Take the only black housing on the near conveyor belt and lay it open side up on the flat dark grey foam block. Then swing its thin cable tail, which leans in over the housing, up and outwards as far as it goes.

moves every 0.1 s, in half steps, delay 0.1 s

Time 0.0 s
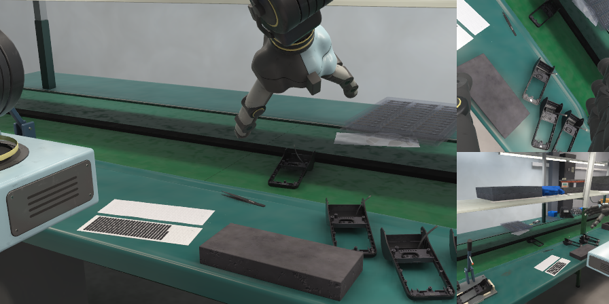C518 R523553483509567574588460525152t500408676i530590678m500590678r470590678e450412424

hold
Rr500503499
Rr500513494
Rr500520490
Rr500528482
Rr500522485
Rr500515489
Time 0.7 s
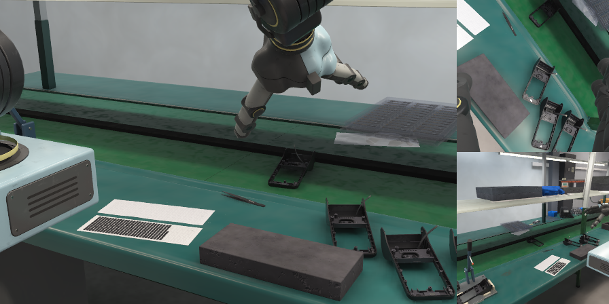C518 R523553483509567574588460525152t500407676i530590678m500590678r470617663e450412424

Rr500507494
hold
Rr500501499
R501504513500502500500t500504500i500497500m500497500
R502512531499504502500t500507500i500493500m500493500
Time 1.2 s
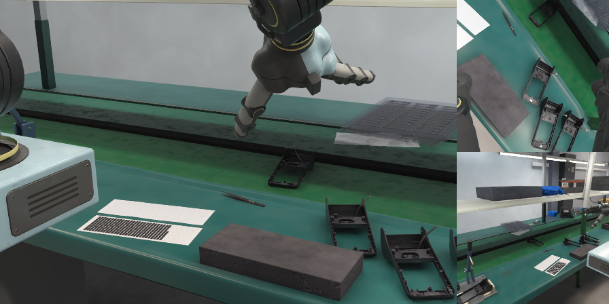C518 R523553483510566574588460525152t500408676i530590678m500590678r470622660e451412425

R504524560498508506500t500510500i500490500m500490500
R506534586497514508500t500511500i500490500m500490500
R506542604497516508500t500506500i500501500m500501500
R506544608498516506500t500506502i500495501m500495501r500500499
R507542606498516506500t500496499i500499499m500499499r500502498
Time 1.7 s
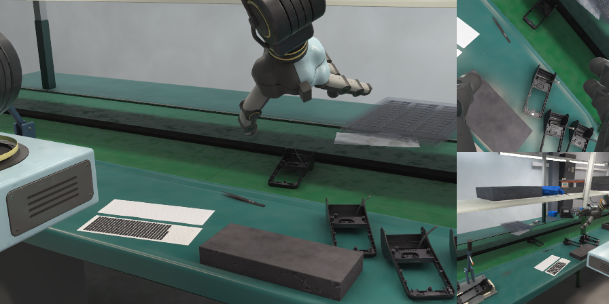C518 R525563508514569571593467515135t500421677i530579679m500579679r470621660e461416431

R507542606497518508500t500499499i500497499m500497499
R506542608497518508500t500501499i500498499m500498499
R506542608497518508500t500504500i500497500m500497500
R506542608498516506500t500504501i500496501m500496501
R507540609498516506500t500515502i500488502m500488502r500500499e543536571
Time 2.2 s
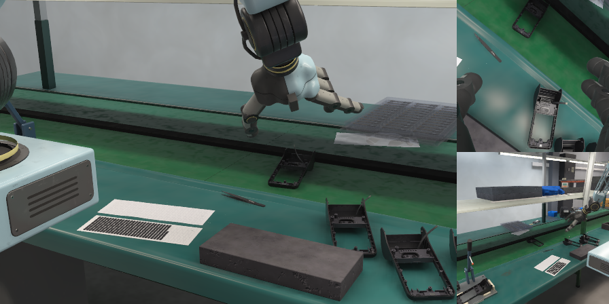C518 R527575535518572567597474502128t500422677i530574679m500574679r470621660e475424444

R507542609497518508500t500500499i500499500m500499500r500503497e536536580
R508542607497518508500t500500499i500499500m500499500e525536592
R507542609497518508500t500495499i500506499m500506499r500505496e515538602
R507542609498516506500t500498499r500505496e505540605
R507540609498516506500i500503499m500503499r500505496e500542606
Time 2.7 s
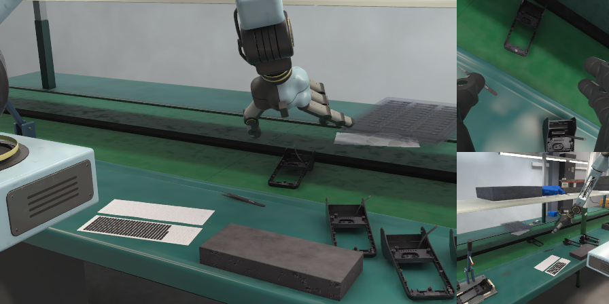C518 R529585560522575563598481489126t500424676i530574679m500574679r470622659e482434466

R508542607498518506500e492544606
R510542609497518508500e488546605
R507542609495518506500e486550604
R507540609496516505500e478550605
R507542609498516506500e468554608
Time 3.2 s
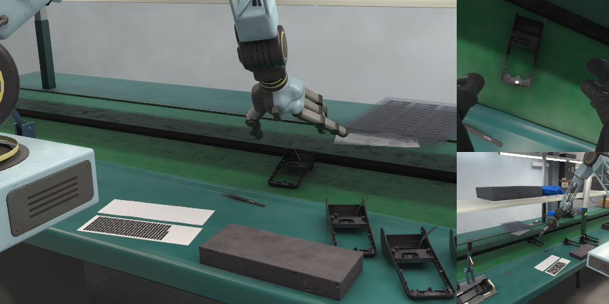C518 R532596588525578557596487475128t500424676i530575678m500575678r470625657e481447491

R507544609498516506500e466560604
R508542607498518506500e471564595
R507534592498516506500e478558575
R505526571499512504500
R504514542
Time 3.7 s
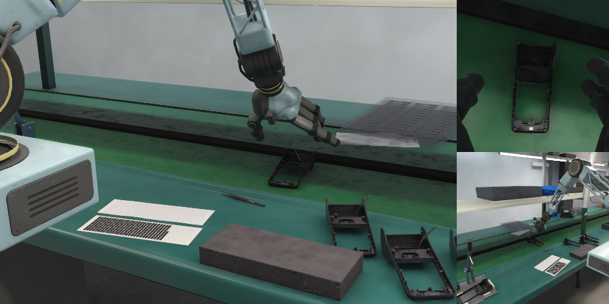C518 R533606613527581552592493463128t500424676i530575678m500575678r470625657e478462510

R504504518
R502500504
hold
Rt500501500i500499500m500499500
R502508504500502500500t500505500i500496500m500496500
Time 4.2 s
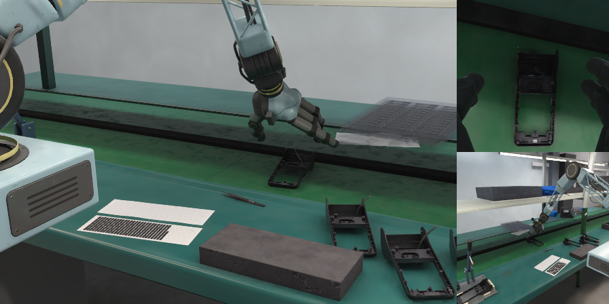C518 R534607614528581552592493462127t500424676i530575678m500575678r470625657e477463512

R510524510t500508500i500492500m500492500
R516544519500502500500t500511500i500490500m500490500
R521558522500502500500t500509500i500489500m500489500
R522558524500504500500t500507500i500489500m500489500
R519552521t500505500i500488500m500488500
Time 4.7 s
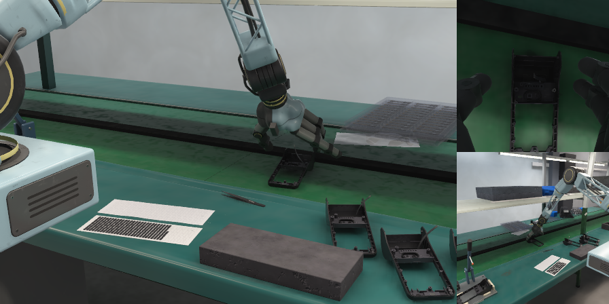C518 R538619620529581551591493460101t500435676i530560678m500560678r470625657e480474518

R515542516t500505500i500488500m500488500
R511532513t500507500i500488500m500488500
R507520507t500508500i500495500m500495500
Rt500509500i500495500m500495500
Rt500509500i500496500m500496500
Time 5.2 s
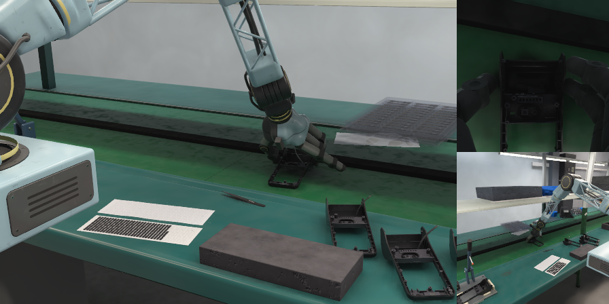C518 R540625622529581551591493460082t500443676i530548678m500548678r470625657e481481521

Rt500509500
R500500500t500501500i500498500m500498500r500499501
Rt500505500i500495500m500495500r500496504
Rt500509499i500491499m500491499r500493506
Rt500511499i500490499m500490499r500493506
Rt500513499i500490499m500489499r500492506
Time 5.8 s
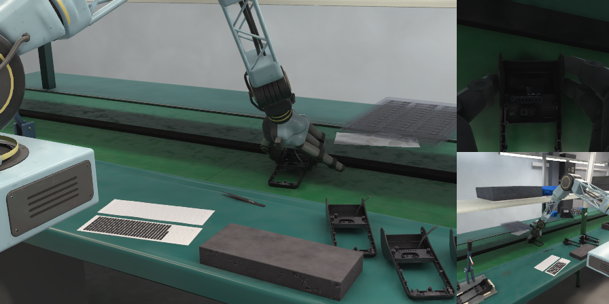C518 R540625622529581551591493460074t500448676i530545678m500545678r470620661e481481521

Ri500490499r500492506
Rr500492506
R498490493r500492505
R495476484r500492505
R491460461500508500500r500493504
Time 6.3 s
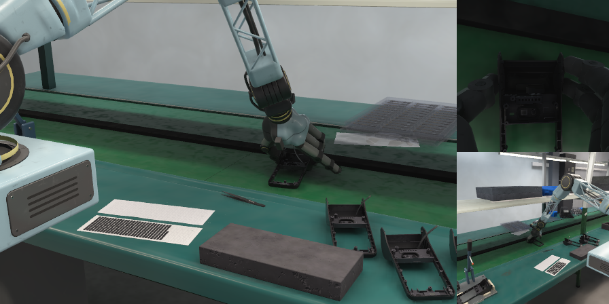C518 R540624621529581551591493460073t500448676i530544678m500545678r470608669e480479520

R487450436500522500500r500492504
R486448418500532500500
R488446412500536500500r500494503
R494452406498538499500r500494503
R492456405497540500500
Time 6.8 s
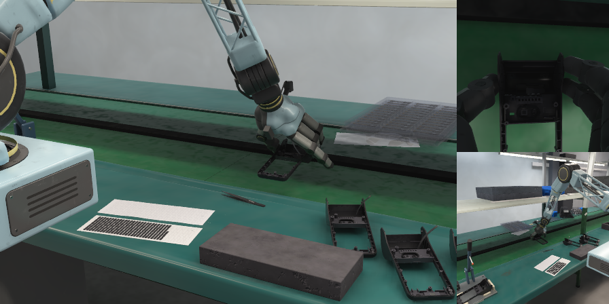C518 R537610600541580543578494438073t500448676i530544678m500545678r470598675e456462524

R488462407497542500500e389468520
R489468406498542499500e389480523
R488478407497540498500e396492524
R489486406498542499500e410498519
R491492404497542500500e422504515
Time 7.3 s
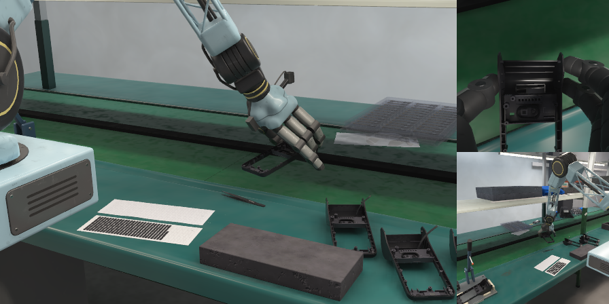C518 R534603576553581527552494415073t500448676i530544678m500545678r470595676e432456528

R489498406497542500500e435506515
R489500400496544499500e445506512
R489502400497544498500
R489504406498540499500
R491506407498540499500
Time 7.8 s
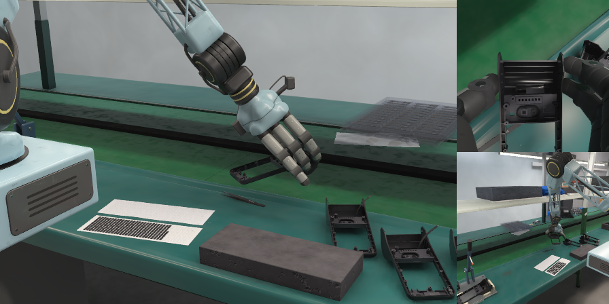C518 R532602554559581508522494403073t500448676i530544678m500545678r470595676e420457530

R491504404497540500500
R489504406497540500500e508488489
R489504406499540502500e517486487
R489504406500542500500e522486486
R491502407498540499500e528484486
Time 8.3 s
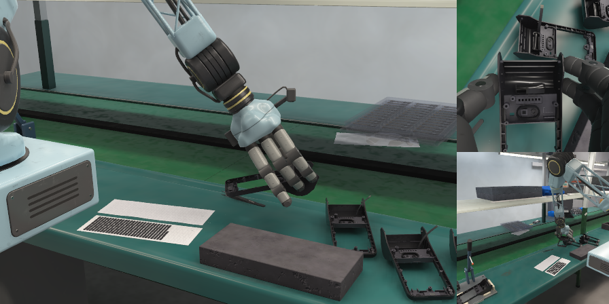C518 R529603530558581487487494401073t500448676i530544678m500545678r470595676e421454528

R491504407497538500500e535486483
R488506407499536502500e540486482
R491508407499534502500e537490487
R491512410499530502500
R491516417499524502500e531504498
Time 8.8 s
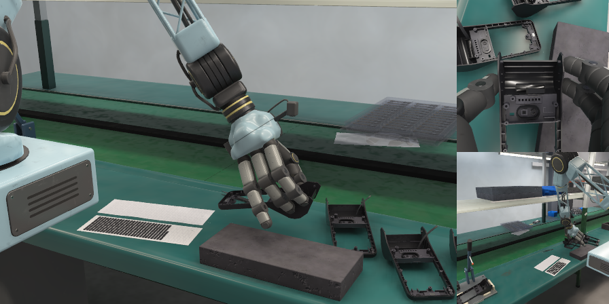C518 R526605503550581468454493411073t500448676i530544678m500545678r470595676e429452525

R493516425500518500500e528506498
R494514441500514500500e522508501
R495510459
R499504482499504502500
hold
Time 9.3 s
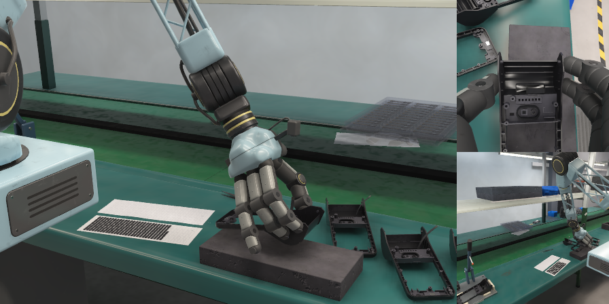C518 R524608489546581463445493416073t500448676i530544678m500545678r470595676e433453525

R500500500
hold
R504502495
R511506485
R516510477
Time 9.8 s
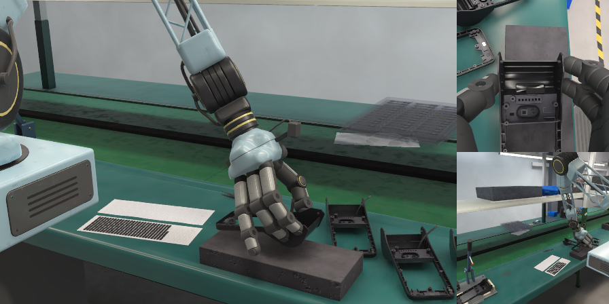C518 R525609489546581463445493417073t500448676i530544678m500545678r470595676e435454525

R520512473
R519514474
R514516478500502500500
R508516486
R504514495
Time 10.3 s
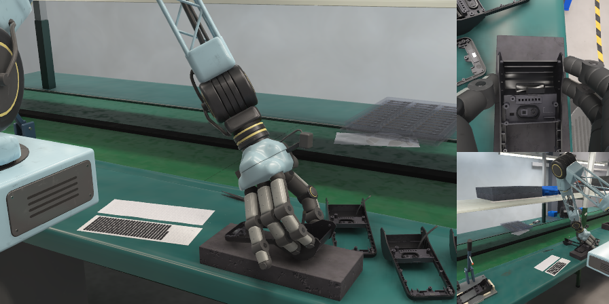C518 R529613482545581462444493417073t500448676i530544678m500545678r470595676e439459528

R501510498
hold
R500504500
hold
hold
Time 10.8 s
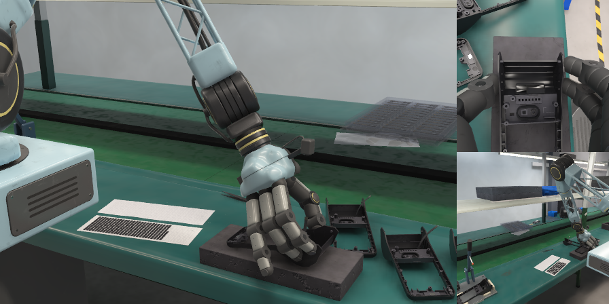C518 R529614482545581463444493417073t500448676i530544678m500545678r470595676e438461530

R500500500t500506500i500495500m500495500
R500498500t500501500i500499500m500499500
Rt500499500i500501500m500501500
hold
Rt500499500i500501500m500501500
R500498500t500499500i500501500m500501500
R496484502t500495500i500505500m500505500r500502499
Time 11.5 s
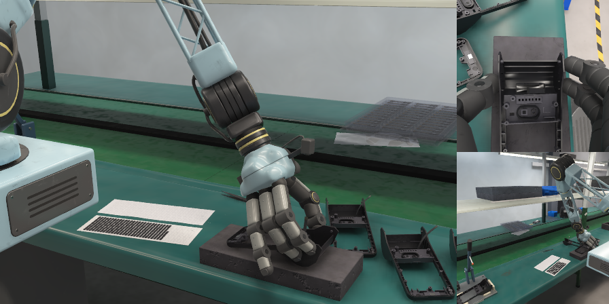C518 R529614482545581462444493417077t500446676i530546678m500547678r470595676e439460529

R492470504t500490500i500511500m500511500r500515492
R488456506i500512500m500511500r500520488
R485452504t500495500r500520487
R483462493t500499500i500504500r500515489
R484480481t500501500r500511491
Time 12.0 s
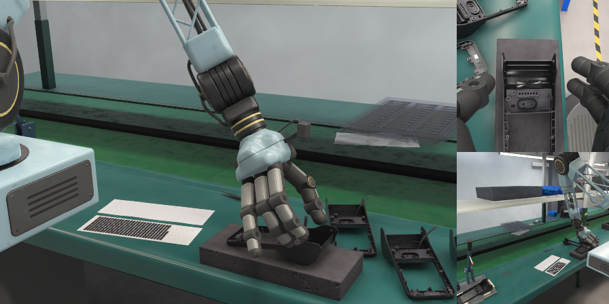C518 R526605483545581463444493417096t500438676i530558678m500558678r470615665e436449521

R490494483r500507494
hold
Rt500501500r500502498
hold
R500500497
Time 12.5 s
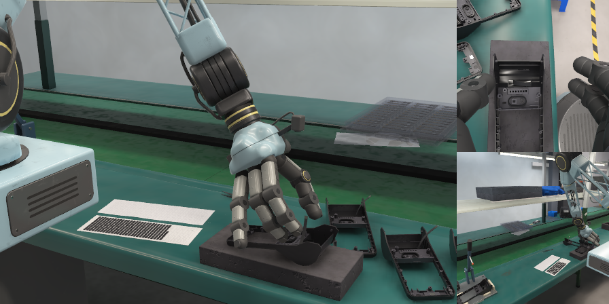C518 R525603480545581462444493417096t500439676i530558678m500558678r470624657e434449521

R493500485r500501500
R486500472
R479500465
R477498464
R477498461
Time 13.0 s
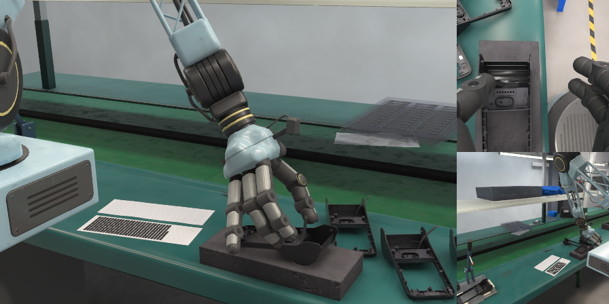C518 R521603474545581463444493417096t500439676i530558678m500558678r470625657e430450523

R477496461
R479498460
R480500463
R482500470
R486500478
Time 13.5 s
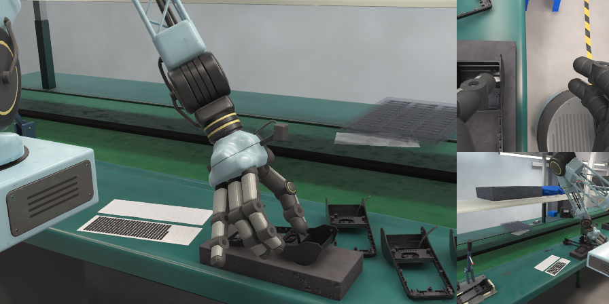C518 R515603464545581463444493417096t500439676i530558678m500558678r470625657e425455528

R492500487
hold
hold
hold
R504486508t500497500i500504500m500504500
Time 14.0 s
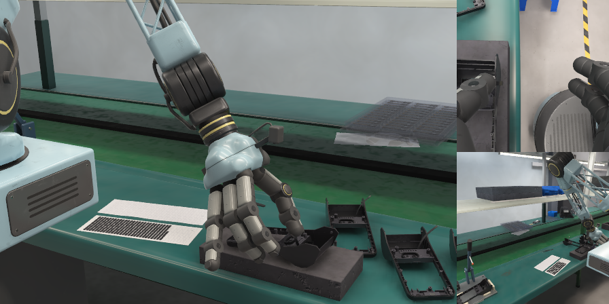C518 R514603463545581462444493417096t500439676i530558678m500558678r470625657e424456529

R506468519t500493500i500507500m500508500
R504450535504500498500t500491500i500509500m500509500
R500440552505500496500e478416422
R496436564506500495500e470420419
R493438564506500495500e472428420
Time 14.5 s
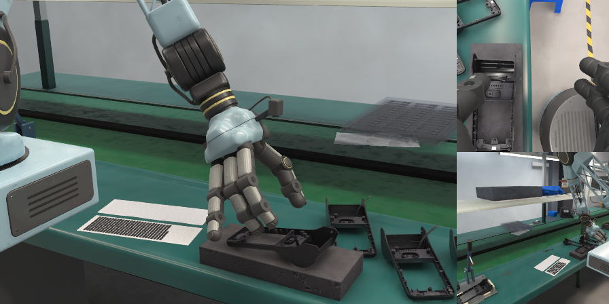C518 R515589475547581466444498417113t500431676i530568678m500567678r470625657e421437512

R495448551e480446436
R497462538502500497500e485466457
R500480520e491484479
Re495496494
hold
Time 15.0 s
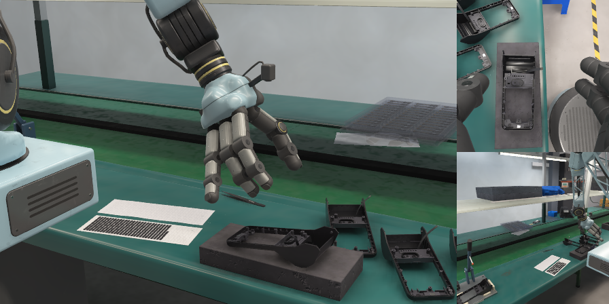C518 R514582481549581467444500417114t500430676i530568678m500567678r470625657e417429501

hold
hold
hold
hold
hold
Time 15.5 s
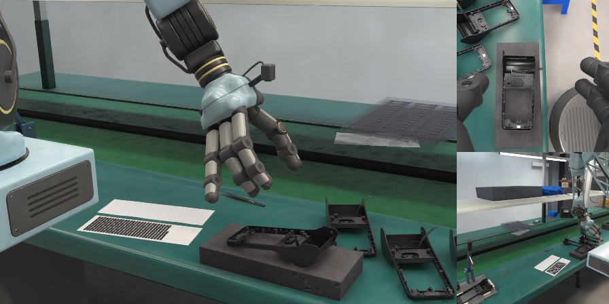C518 R514582481549581467444500417114t500430676i530568678m500567678r470625657e417429502

hold
hold
hold
hold
hold
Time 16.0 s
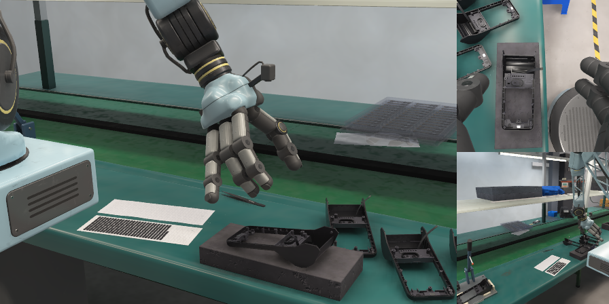C518 R514582481549581467444500417114t500430676i530568678m500567678r470625657e417429502

done
